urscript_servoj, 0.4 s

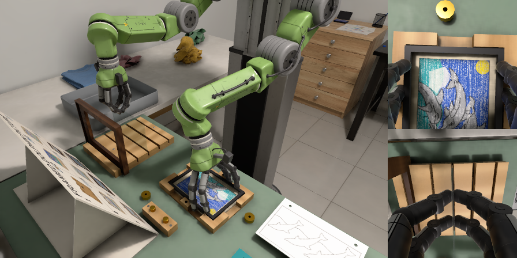R joints 0 -27 75 51 137 123 -43, 461 -198 135, 0 0 -100, -100 1 0, 0, tips 18 -5 146, 18 7 146, -18 7 146, -18 -5 146. L joints -12 -19 52 51 122 107 -23, 445 227 30, 2 41 -91, 100 -5 0, 105, tips 19 62 148, 18 -59 147, -18 -69 147, -18 72 146. Torso joints 803. Base. Camera 866 528 610, -60 -56 -58, -68 73 0
servoj([0.0013, -0.4736, 1.3129, 0.8931, 2.3952, 2.1513, -0.7429]) # right
rq_move(255) # right
set_thumb([0.018, -0.005, 0.146]) # right
set_index([0.018, 0.007, 0.146]) # right
set_middle([-0.018, 0.007, 0.146]) # right
set_ring([-0.018, -0.005, 0.146]) # right
servoj([-0.2025, -0.3356, 0.9131, 0.8835, 2.1329, 1.8602, -0.4079]) # left
rq_move(43) # left
set_thumb([0.019, 0.062, 0.148]) # left
set_index([0.018, -0.059, 0.147]) # left
set_middle([-0.018, -0.069, 0.147]) # left
set_ring([-0.018, 0.072, 0.146]) # left
set_torso([0.803])
set_base([0.000, 0.000, 0.0000])

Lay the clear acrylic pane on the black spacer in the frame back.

servoj([0.0007, -0.4753, 1.3138, 0.8948, 2.3958, 2.1518, -0.7426]) # right
set_thumb([0.018, 0.022, 0.128]) # right
set_index([0.018, -0.033, 0.116]) # right
set_middle([-0.018, -0.031, 0.119]) # right
set_ring([-0.018, 0.032, 0.117]) # right
servoj([-0.1974, -0.3327, 0.9105, 0.8803, 2.1367, 1.8584, -0.4128]) # left
rq_move(73) # left
set_thumb([0.019, 0.054, 0.149]) # left
set_index([0.018, -0.041, 0.149]) # left
set_middle([-0.018, -0.050, 0.151]) # left
set_ring([-0.018, 0.048, 0.151]) # left
set_base([0.000, 0.000, -0.0001])
